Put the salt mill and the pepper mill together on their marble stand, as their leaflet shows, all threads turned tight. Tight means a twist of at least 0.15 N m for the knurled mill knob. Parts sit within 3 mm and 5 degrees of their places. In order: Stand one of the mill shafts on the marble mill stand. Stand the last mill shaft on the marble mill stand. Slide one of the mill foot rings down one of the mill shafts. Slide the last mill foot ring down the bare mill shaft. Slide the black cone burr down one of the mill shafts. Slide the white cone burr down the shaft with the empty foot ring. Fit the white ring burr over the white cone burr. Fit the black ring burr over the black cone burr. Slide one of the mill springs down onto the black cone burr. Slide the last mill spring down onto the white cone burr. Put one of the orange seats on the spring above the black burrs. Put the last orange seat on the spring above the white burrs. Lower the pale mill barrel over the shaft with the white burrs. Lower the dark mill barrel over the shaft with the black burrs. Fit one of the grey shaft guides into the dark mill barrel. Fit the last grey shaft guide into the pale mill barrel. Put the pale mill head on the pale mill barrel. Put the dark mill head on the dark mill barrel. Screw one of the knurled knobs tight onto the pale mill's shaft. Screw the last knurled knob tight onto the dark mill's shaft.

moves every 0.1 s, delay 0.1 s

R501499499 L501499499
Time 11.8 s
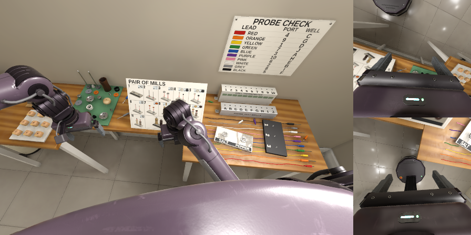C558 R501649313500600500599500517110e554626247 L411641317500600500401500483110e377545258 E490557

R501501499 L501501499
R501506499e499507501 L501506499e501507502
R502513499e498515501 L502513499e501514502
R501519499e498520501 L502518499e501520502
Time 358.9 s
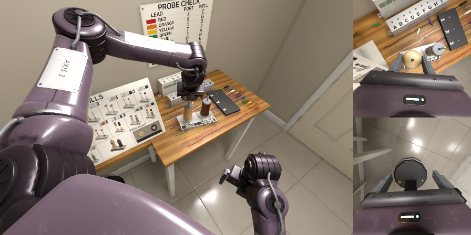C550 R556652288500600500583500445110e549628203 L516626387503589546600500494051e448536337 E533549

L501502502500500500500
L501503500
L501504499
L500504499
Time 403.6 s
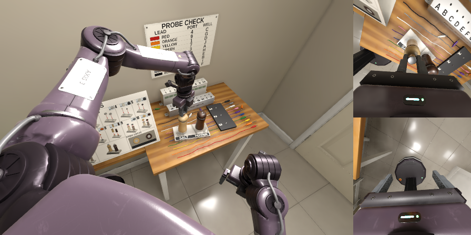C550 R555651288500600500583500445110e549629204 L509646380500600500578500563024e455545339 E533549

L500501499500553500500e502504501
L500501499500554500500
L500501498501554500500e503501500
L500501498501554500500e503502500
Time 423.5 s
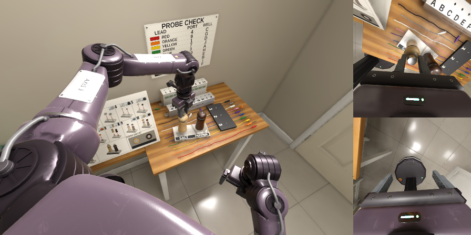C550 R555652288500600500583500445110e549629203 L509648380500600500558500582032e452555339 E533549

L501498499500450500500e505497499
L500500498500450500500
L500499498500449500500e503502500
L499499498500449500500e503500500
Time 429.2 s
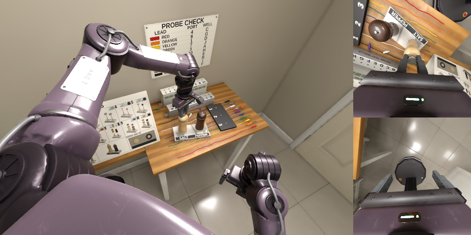C550 R555652288500600500583500445110e549629203 L509649380500600500426500433026e457543339 E533549

L500499499500500500500
L500499499500497500500
L500499498500487500500
L500499498500474500500
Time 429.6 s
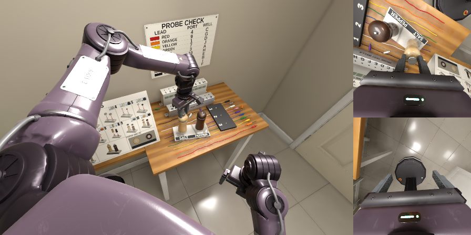C550 R555652288500600500583500445110e549629203 L509649380500600500431500427032e456544339 E533549

L500499499500462500500
L500499498500452500500
L500499498500448500500
L500499498500448500500
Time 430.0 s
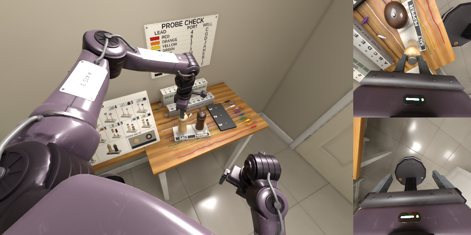C550 R555652288500600500583500445110e549629203 L509649380500600500493500400032e455548339 E533549

L500499498500448500500
L500499499500448500500
L500499499500448500500
L500499498500448500500e501508501
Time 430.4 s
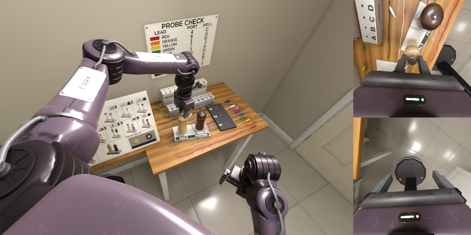C550 R555652288500600500583500445110e549629203 L509649380500600500566500425032e453553339 E533549

L500499498500448500500
L500499498501448500500e502504501
L500499498500448500500
L500499498500448500500e504500500
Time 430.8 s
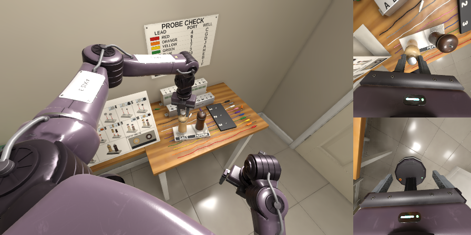C550 R555653288500600500583500445110e549629203 L509649380501600500600499496032e452556339 E533549

L500499498500448500500
L501498499500448500500e505499501
L500499499500448500500
L501498498500448500500e504499500
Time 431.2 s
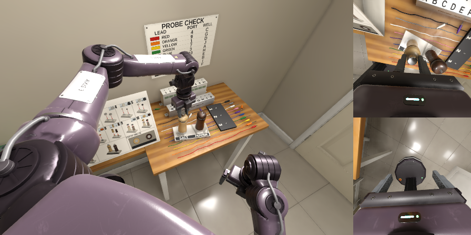C550 R555652288500600500583500445110e549629203 L509649380501600500573499568032e452555339 E533549

L499500498500448500500
L500499499500448500500e505499501
L499500498500447500500
L501498498500450500500e504500500
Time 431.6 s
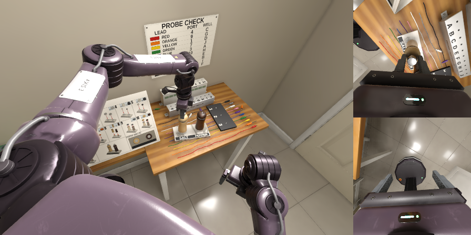C550 R555652288500600500583500445110e549629203 L509649380501600501501499600032e452555339 E533549

L500499498499462500500e506498501
L501498499500475500500
L500499498500487500500
hold
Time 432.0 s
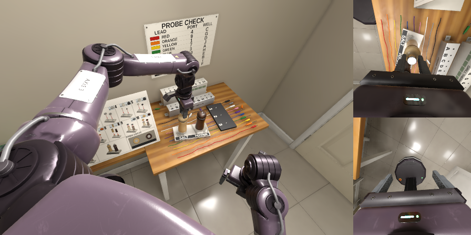C550 R555652288500600500583500445110e549629203 L509648380500600500460500592032e452555339 E533549

hold
L500499498500500500482
hold
L500499498
hold
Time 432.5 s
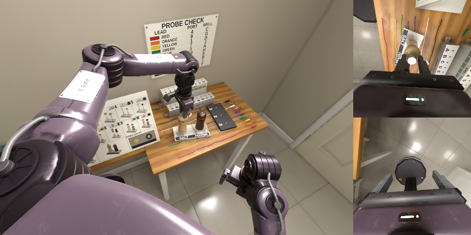C550 R555652288500600500583500445110e549629203 L509649380501600500460500592027e452555339 E533549

hold
hold
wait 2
L500499498500513501500
L500499498500527501500
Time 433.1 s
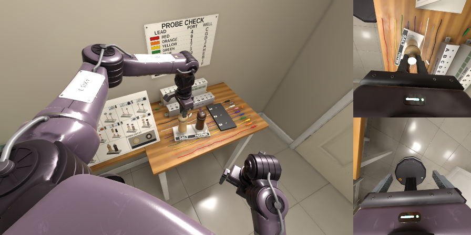C550 R555652288500600500583500445110e549629203 L509649380500600500467500594023e453554339 E533549

L500499498501537500500e505492501
Re500499502 L500499498501544500500
L500499499500547500500e506491501
L500499499500547500500
